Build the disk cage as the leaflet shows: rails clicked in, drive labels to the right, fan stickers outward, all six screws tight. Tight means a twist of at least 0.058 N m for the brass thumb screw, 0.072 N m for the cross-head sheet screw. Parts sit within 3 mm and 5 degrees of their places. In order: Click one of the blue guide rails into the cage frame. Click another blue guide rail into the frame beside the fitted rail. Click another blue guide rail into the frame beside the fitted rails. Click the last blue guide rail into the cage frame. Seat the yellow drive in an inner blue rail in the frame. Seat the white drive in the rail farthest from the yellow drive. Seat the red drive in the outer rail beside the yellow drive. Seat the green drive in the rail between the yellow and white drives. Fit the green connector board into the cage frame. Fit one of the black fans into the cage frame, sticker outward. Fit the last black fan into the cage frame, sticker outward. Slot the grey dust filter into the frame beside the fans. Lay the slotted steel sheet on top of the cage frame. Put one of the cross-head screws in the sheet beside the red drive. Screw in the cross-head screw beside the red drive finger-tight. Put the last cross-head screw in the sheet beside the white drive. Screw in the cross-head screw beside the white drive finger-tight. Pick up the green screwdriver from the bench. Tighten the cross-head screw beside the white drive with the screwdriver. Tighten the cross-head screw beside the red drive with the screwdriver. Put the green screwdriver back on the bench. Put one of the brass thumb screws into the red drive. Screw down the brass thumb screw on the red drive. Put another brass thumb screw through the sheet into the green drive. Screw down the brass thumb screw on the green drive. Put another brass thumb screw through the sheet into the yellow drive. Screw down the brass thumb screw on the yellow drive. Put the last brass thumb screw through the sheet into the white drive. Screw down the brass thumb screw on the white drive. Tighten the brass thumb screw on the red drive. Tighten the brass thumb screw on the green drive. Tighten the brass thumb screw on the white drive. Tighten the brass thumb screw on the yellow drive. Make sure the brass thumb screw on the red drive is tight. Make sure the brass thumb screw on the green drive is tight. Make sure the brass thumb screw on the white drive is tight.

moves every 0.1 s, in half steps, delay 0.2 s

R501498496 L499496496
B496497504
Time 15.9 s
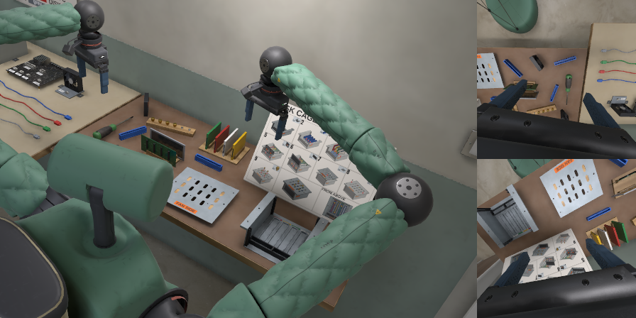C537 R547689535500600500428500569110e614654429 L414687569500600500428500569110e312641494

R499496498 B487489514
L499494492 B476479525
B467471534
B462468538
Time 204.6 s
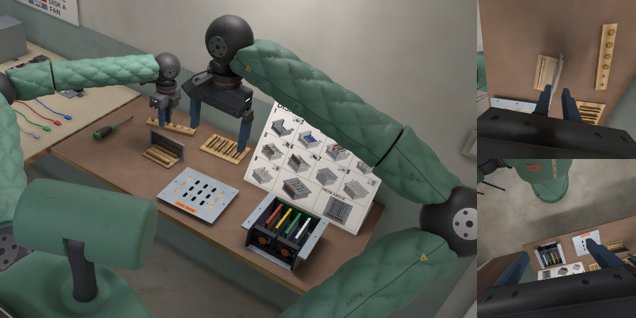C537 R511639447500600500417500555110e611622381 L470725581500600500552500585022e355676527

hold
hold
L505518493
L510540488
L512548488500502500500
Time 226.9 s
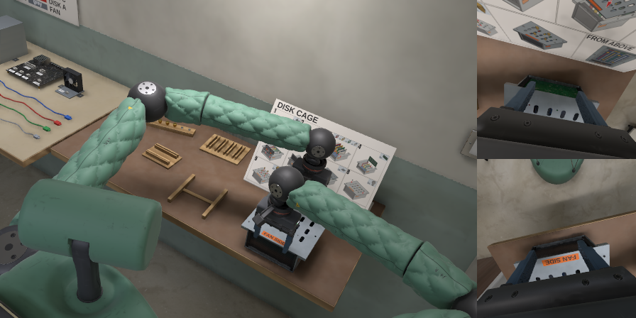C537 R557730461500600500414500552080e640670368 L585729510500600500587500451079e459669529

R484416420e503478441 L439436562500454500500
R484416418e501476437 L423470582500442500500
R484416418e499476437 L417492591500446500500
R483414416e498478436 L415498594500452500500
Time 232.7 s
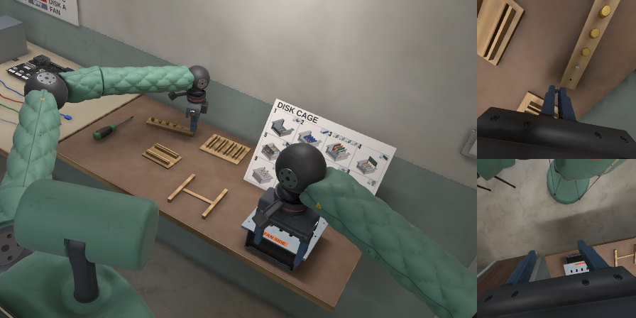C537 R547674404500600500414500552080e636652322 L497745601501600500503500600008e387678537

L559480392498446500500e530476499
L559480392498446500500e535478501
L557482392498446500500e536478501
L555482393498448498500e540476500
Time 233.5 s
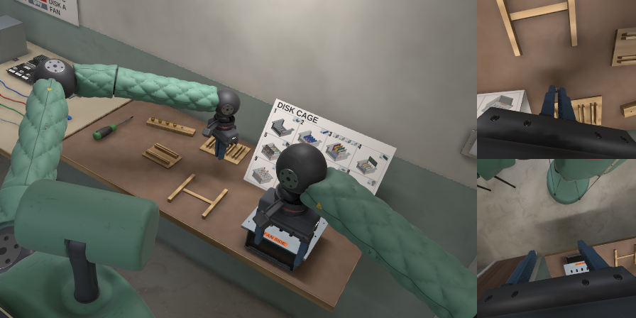C537 R547674404500600500414500552080e636652323 L522738554500600501428499570008e398665536

L555482395500446498500e566472494
L555482395500446498500e568470492
L555482395498446500500e573466487
L555480395498448500500e579466484
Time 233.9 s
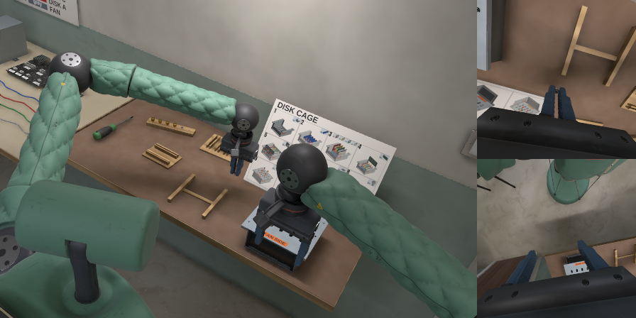C537 R547674404500600500414500552080e636652323 L536735530500600501406500534008e411657534

L555482395500448498500e578466480
L548484404500448498500e576468478
L541488413500452500500e571472477
L526504444500470500500
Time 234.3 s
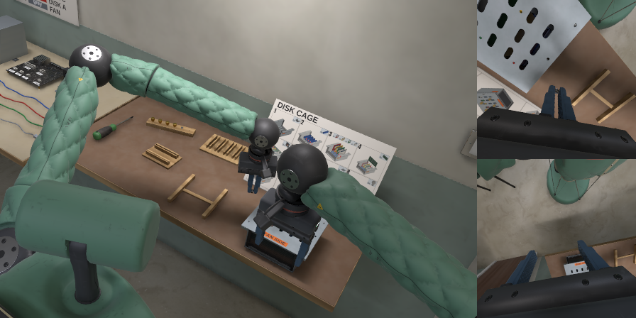C537 R547674404499600500414500552080e636652323 L548731508500600501400500495008e426647529

L511516476
L501512496
hold
L496498499500500498500
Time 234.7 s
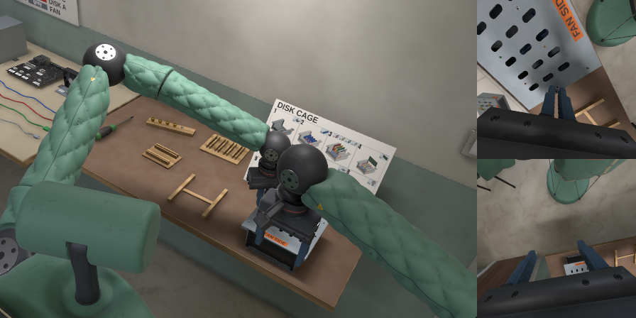C537 R547674404500600500414500552080e636652323 L552734500499600501402500482008e433646527

hold
hold
hold
hold
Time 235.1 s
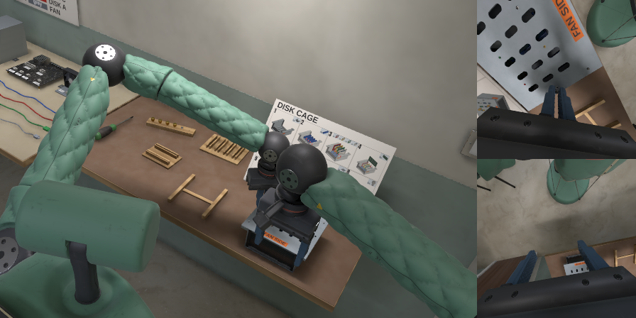C537 R547674404500600500414500552080e636652323 L552734500500600500402500481008e433646527

hold
hold
L496498501
L496498503
hold
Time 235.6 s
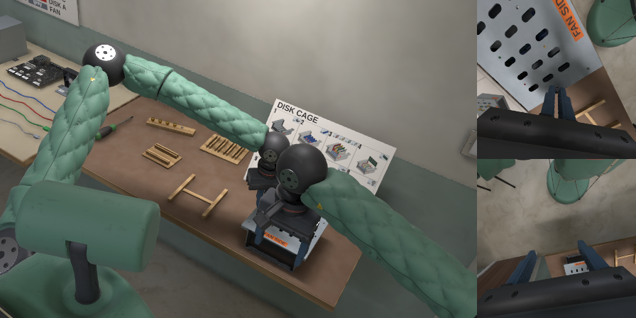C537 R547674404500600500414500552080e636652323 L552734500500600500402500482008e432646527

hold
hold
L496500499
hold
L496500499
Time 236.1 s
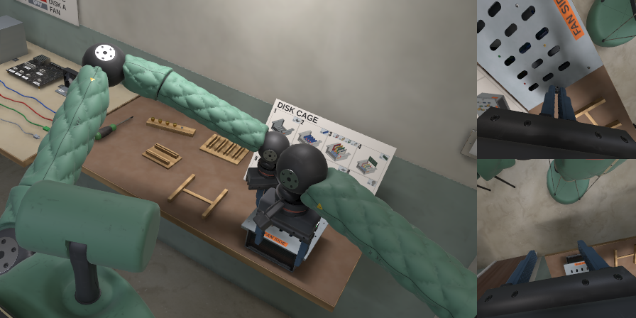C537 R547674404500600500414500552080e636652323 L552734500500600500402500482008e432646527

hold
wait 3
L497498496
hold
hold
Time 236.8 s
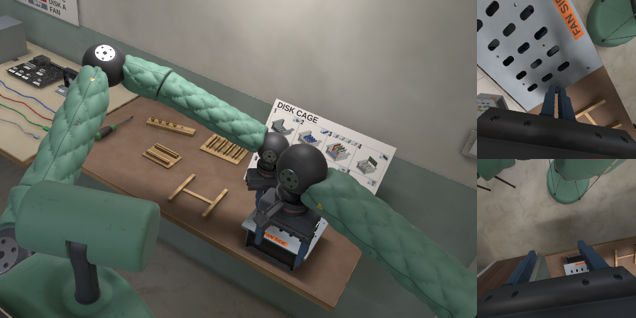C537 R547674404500600500414500552080e636652323 L552735500500600500402500482008e432646527

hold
hold
L498498498
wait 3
L498498500
L498500500
L498500500
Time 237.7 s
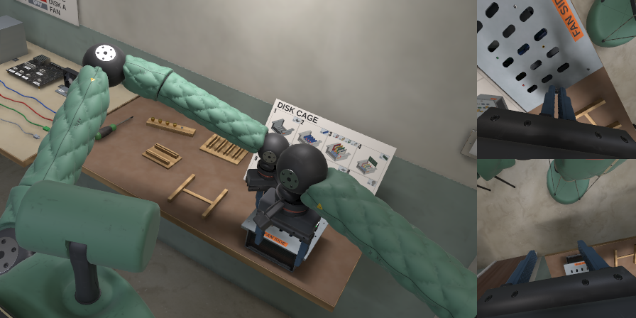C537 R547674404500600500414500552080e636652323 L552735500500600500402500482008e433646527

L498500500
L496500501
L496500499
hold
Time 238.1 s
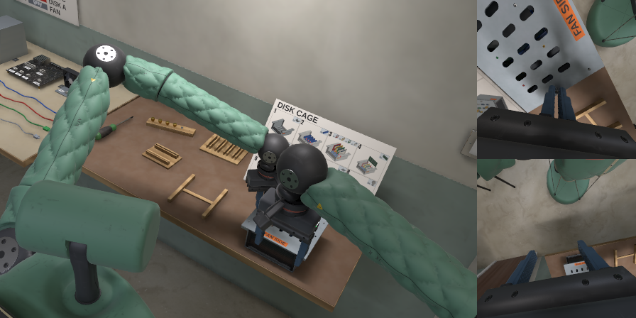C537 R547674404500600500414500552080e636652323 L552736500500600500402500482008e433647527

L498500498
hold
L500498500
L498500500
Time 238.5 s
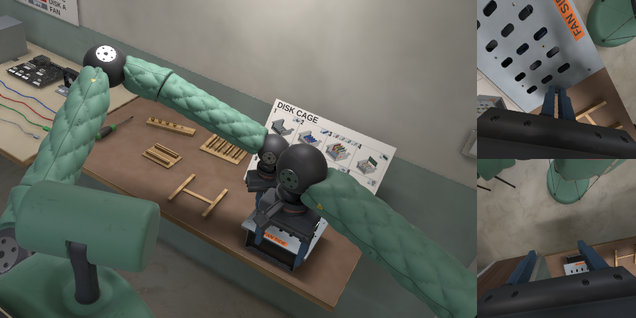C537 R547674404500600500414500552080e636652323 L552736500500600500402500482008e433647527

L498502500
hold
hold
L498500498
hold
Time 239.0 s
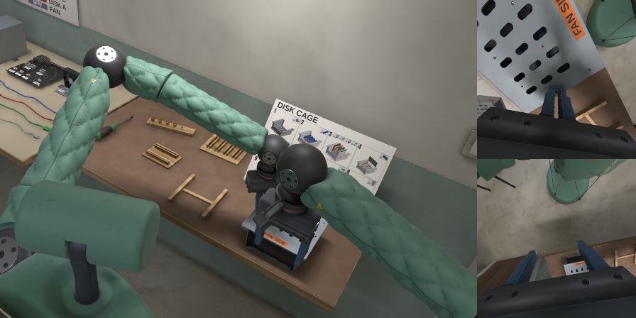C537 R547674404500600500414500552080e636652323 L552736500500600501402500482008e433647527

hold
L498500498500548500500e507522509
L498500498500596500500
L498500498500608500500e503546520
L498500498500612500500
L498500498500612500500e505544518
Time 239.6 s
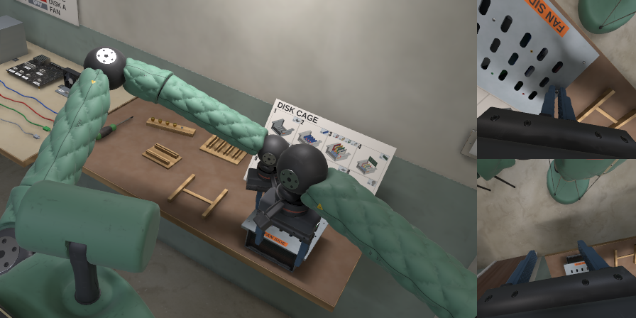C537 R547674404500600500414500552080e636652323 L552736500500600501404500527008e432653530

L498500498498614500500
L498500498498610500500e506544515
L498500498500606500500e506536511
L498500498500610498500
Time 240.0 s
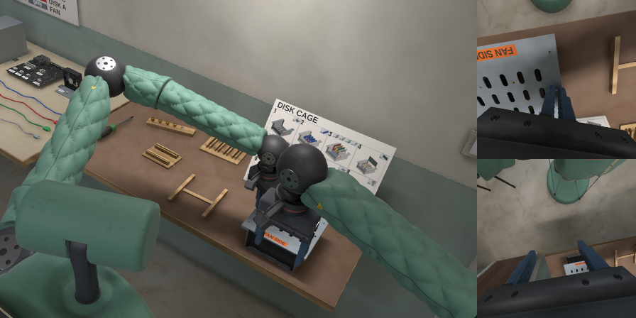C537 R547674404500600500414500552080e636652323 L552736500500600500456500590008e431661533

L498500498500606500500e506536511
L498500498500608500500
L498500498500608500500e507534509
L498500498500608500500
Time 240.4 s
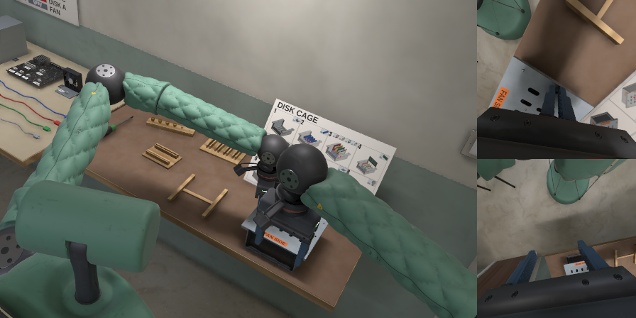C537 R547674404500600500414500552080e636652323 L552736500500600500536500593008e431667535

L498500498500606500500e509530507
L498500498500608498500
L498500498498608498500e505532507
L496500501498604500500
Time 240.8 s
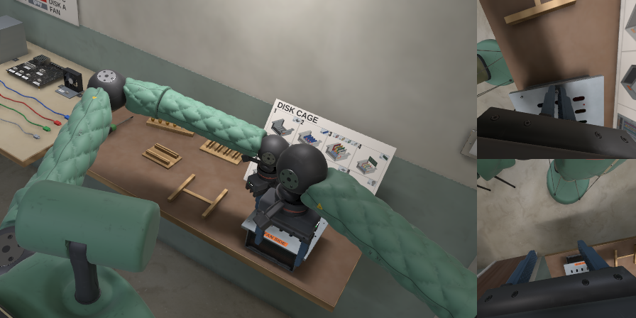C537 R547674404500600500414500552080e636652323 L552736500500600500593500537008e431673537

L498500500500606500500e509528505
L498500500500606498500
L498500500500608498500e507528505
L498500500500606500500
